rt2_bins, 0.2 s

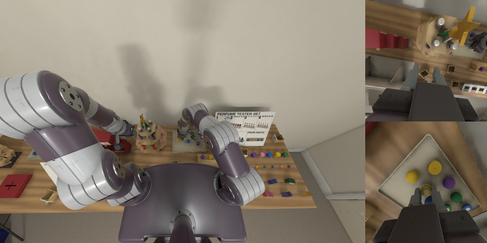R 439 -5 39, 0 0 -100, 88 -48 0, 28. L 309 285 338, 17 -1 -98, -1 -100 1, 38. Base. Head 0 57. Camera 13 2 938, 54 0 -84, 0 -100 0

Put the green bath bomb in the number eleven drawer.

0 126 119 150 128 128 128 255 137 100 135 128 132 125 139 128 128 128 128 128
